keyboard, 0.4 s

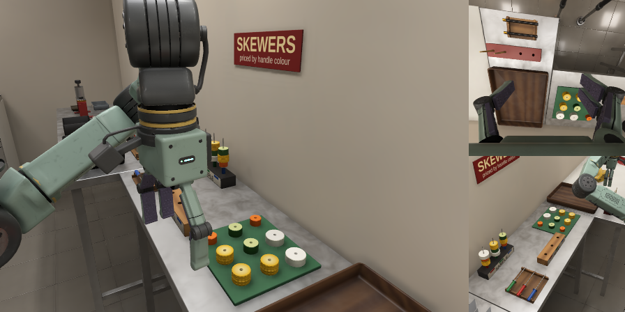R -74 236 334, 0 100 0, -57 0 82, 110. Camera 489, 0 35 94, 100 0 0

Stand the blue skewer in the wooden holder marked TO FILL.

> a27 f10 w68 i3 q29 x57
